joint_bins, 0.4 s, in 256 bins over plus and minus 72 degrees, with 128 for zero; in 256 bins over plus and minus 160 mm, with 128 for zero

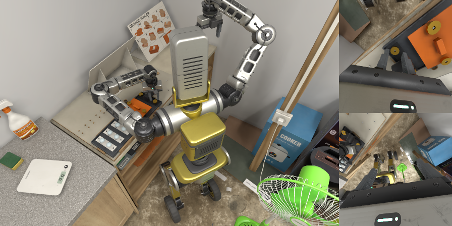R joints 164 43 -121 88 -39 116 -137, 317 -250 438, 0 0 -100, 0 -100 0, 110. L joints 99 26 -98 109 -84 83 -119, 384 56 88, 0 0 -100, 35 94 0, 34. Torso joints 375. Base. Camera -504 320 1088, 58 -23 -78, -43 -90 -6

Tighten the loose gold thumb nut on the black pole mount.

128 129 128 130 128 127 128 255 144 144 140 148 147 140 135 79 131 128 128 128
